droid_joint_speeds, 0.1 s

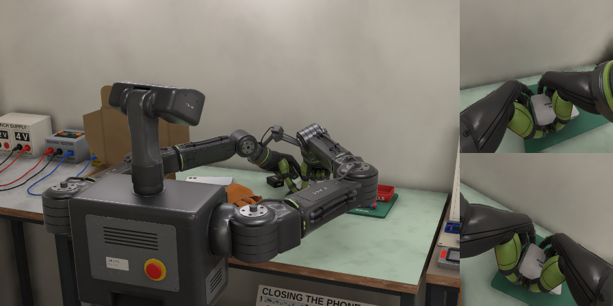R joints 93 32 -88 70 69 -62 52, 673 -165 830, 2 16 -99, 100 -9 1, 44, tips 14 6 125, 15 86 123, 6 45 63, -10 42 56, -22 41 51. L joints 87 -1 -82 45 80 -43 56, 672 -143 838, -5 -61 -79, -100 7 1, 45, tips 14 -7 125, 12 -89 125, 6 -45 63, -10 -43 56, -22 -42 51. Torso joints 227. Base. Camera -1187 -653 1607, 88 34 -33, 35 -94 -3

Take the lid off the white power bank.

[-0.02, 0.00, -0.01, 0.00, -0.02, 0.02, -0.02, 0.70, 0.000, 0.000, 0.000, 0.000, 0.000, 0.000, 0.000, 0.000, 0.000, 0.000, 0.000, 0.000, 0.000, 0.000, 0.000, 0.02, -0.01, 0.02, -0.02, 0.01, -0.02, -0.02, 0.69, 0.000, 0.000, 0.000, 0.000, 0.000, 0.000, 0.000, 0.000, 0.000, 0.000, 0.000, 0.000, 0.000, 0.000, 0.000, 0.000, 0.000, 0.000, 0.00]
